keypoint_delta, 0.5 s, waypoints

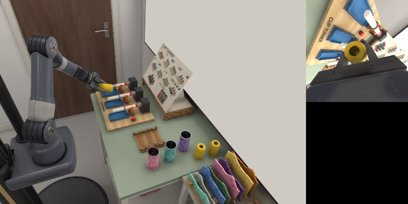R -273 841 1113, 66 71 26, 4 -37 93, 49. Base. Camera 977, 3 65 76, 100 -5 0

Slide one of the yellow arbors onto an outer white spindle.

R398539546523475508475525492 B500500500
